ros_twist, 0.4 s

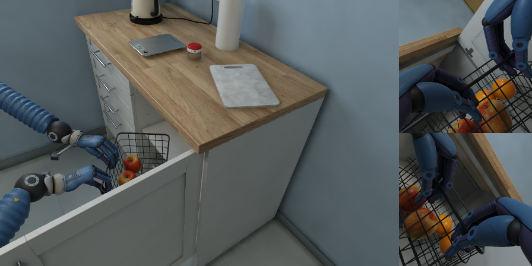R 473 491 136, 50 30 -81, 58 58 57, 7, tips 17 17 145, 23 43 142, 6 36 139, -10 41 138. L 447 598 128, 65 -13 -75, -76 -5 -65, 4, tips 15 -27 144, 23 -47 141, 6 -44 140, -11 -43 137. Camera 863 -65 940, -10 75 -66, 98 17 5

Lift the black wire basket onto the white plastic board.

right_twist: {linear: {x: -0.007, y: -0.027, z: 0.004}, angular: {x: 0.01, y: -0.01, z: 0.08}}
right_gripper: {position: 0.000}
right_thumb: {thumb_x: 0.002, thumb_y: 0.019, thumb_z: -0.002}
right_index: {index_x: -0.005, index_y: -0.011, index_z: -0.005}
right_middle: {middle_x: -0.002, middle_y: -0.007, middle_z: -0.003}
right_ring: {ring_x: 0.000, ring_y: 0.000, ring_z: 0.000}
left_twist: {linear: {x: -0.016, y: -0.029, z: 0.004}, angular: {x: 0.01, y: 0.00, z: 0.07}}
left_gripper: {position: 0.000}
left_thumb: {thumb_x: 0.002, thumb_y: -0.001, thumb_z: 0.000}
left_index: {index_x: 0.000, index_y: 0.000, index_z: 0.000}
left_middle: {middle_x: 0.000, middle_y: 0.000, middle_z: 0.000}
left_ring: {ring_x: -0.002, ring_y: -0.005, ring_z: 0.004}
